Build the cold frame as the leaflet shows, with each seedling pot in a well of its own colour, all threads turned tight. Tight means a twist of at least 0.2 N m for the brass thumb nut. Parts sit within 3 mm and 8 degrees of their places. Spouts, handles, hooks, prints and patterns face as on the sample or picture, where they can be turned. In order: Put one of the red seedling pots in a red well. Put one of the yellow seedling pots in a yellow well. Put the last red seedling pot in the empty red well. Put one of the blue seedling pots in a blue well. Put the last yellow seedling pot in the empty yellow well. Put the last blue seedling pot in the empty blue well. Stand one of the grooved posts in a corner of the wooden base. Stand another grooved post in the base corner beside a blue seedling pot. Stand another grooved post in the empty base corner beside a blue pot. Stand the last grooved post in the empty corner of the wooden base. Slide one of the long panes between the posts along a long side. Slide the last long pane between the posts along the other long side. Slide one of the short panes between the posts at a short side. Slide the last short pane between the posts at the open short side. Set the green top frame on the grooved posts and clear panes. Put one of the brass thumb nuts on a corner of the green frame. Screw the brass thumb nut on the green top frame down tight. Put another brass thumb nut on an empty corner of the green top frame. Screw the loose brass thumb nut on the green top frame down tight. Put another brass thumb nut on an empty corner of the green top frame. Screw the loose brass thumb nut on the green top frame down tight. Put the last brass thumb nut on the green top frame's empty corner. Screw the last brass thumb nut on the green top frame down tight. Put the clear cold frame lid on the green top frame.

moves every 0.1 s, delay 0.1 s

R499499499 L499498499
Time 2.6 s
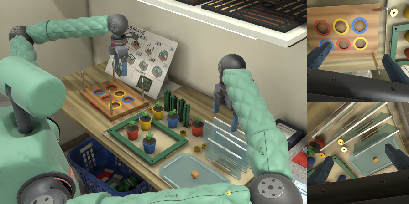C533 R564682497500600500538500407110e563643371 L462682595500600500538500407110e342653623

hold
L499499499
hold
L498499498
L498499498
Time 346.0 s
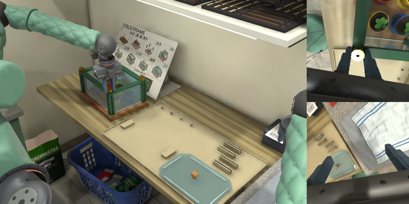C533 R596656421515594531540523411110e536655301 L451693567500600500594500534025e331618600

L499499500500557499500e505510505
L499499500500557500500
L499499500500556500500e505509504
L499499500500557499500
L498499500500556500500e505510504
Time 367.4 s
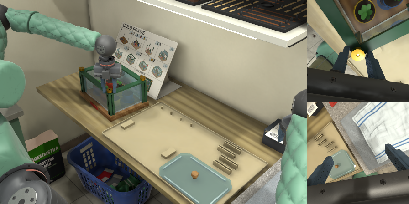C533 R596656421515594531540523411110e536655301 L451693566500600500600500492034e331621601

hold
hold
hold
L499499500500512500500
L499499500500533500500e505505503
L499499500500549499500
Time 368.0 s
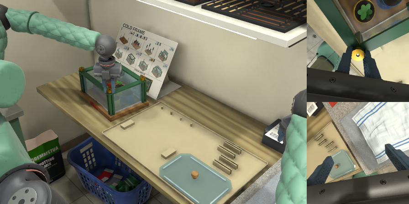C533 R596656421515594531540523411110e536655301 L451693566500600500598500480024e331622602

L499499500500554500500e505508504
L499499500500555500500
L499499500500555500500e505509504
L499499500500554500500e504509504
L499499500500555500500e504507503
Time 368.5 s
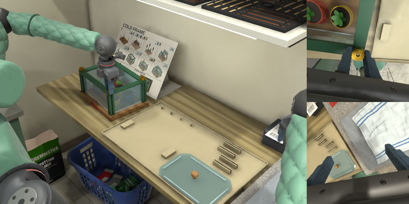C533 R596656421515594531540523411110e535655301 L451693566500600500538500407024e331627603

L499499500499551500500
L499499500499546500500e505507503
L499499500500541500500
L499499500500539500500e505504502
L499499500500540500500
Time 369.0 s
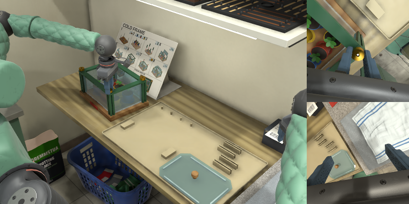C533 R596656421515594531540523411110e535655301 L451693566500600500456500410024e331630604

L499499500500540500500
L499499500499539500500e505504502
L499499500499539500500
L499499500500539500500
L499499500500540500500e506505502
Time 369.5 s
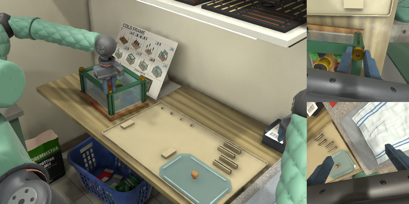C533 R596656421515594531540523411110e535655301 L451693567500600500408500461024e331633605

L499499500500489500500
hold
hold
hold
hold
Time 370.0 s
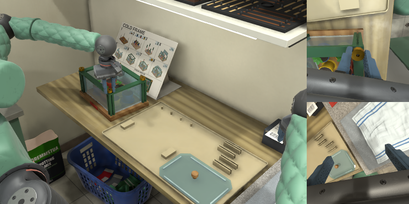C533 R596656421515594531540523411110e535655301 L451693566500600500408500460024e331633605

L499499500500501500500
L499499500500504500500
L498499500500504499500
L498499501500503499500
hold
L499499501500501500500
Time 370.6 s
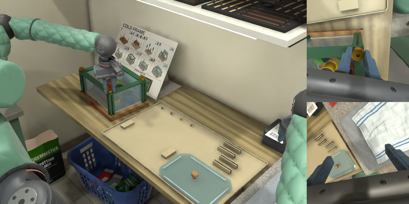C533 R596656421515594531540523411110e535655301 L451693566500600500407500463024e331634605

hold
L499499500500505500500
L498499500500509500500e505498500
L498499500500508500500
hold
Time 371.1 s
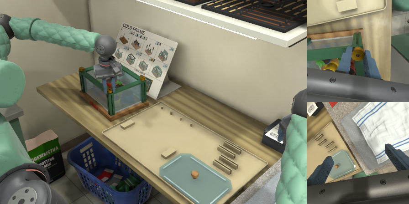C533 R596656421515594531540523411110e536654301 L451693566500600500405500470024e331633605

hold
hold
L499499500500501500520
hold
hold
hold
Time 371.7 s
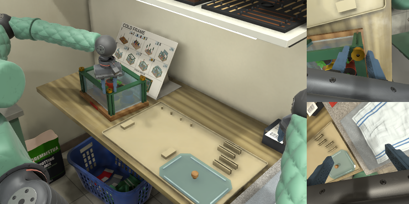C533 R596656421515594531540523411110e535654301 L451693566500600500404500471044e331633605

L498494500
L498485500
L501479497
L506481491
L515487481500496500500e527486499
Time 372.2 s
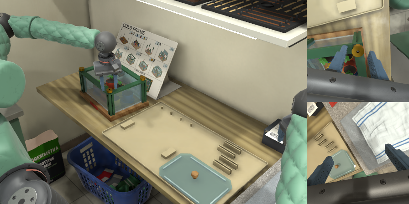C533 R596655421515594531540523411110e535654301 L453687565500600500404500471044e333631605

L526495471500491500500e541481498
L530501465500486500500
L527504467500483500500
L524505471500481499500
L522505473500481499500e540488494
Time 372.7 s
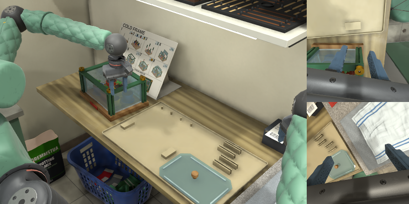C533 R596656421515594531540523411110e536655301 L466687551499600500413500451044e353623603

L521506473499481499500e540487492
L521506473499481500500
L523507473500481500500
L523507473500481500500
L523507473500480499500e541492488
